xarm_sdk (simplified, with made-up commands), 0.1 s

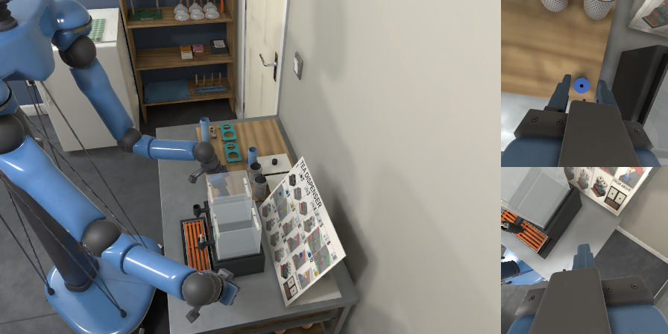R 684 -333 200, 24 52 -82, 91 -42 0, 0. L 572 144 65, 29 11 -95, 35 -94 0, 48. Base. Camera 785 -861 1194, -8 71 -70, 99 14 3
right.set_servo_cartesian([684.2, -332.9, 199.5, -179.9, -34.8, 65.1])
right.set_gripper_position(0)
left.set_servo_cartesian([572.1, 144.5, 65.4, -180.0, -17.9, 20.3])
left.set_gripper_position(438)
base.move(0.0, 0.0, 0.0)

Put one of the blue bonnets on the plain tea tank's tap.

right.set_servo_cartesian([684.3, -332.9, 199.4, -179.9, -34.8, 65.1])
right.set_gripper_position(1)
left.set_servo_cartesian([562.0, 142.4, 48.5, -180.0, -18.0, 20.3])
base.move(0.0, -0.1, 0.0)
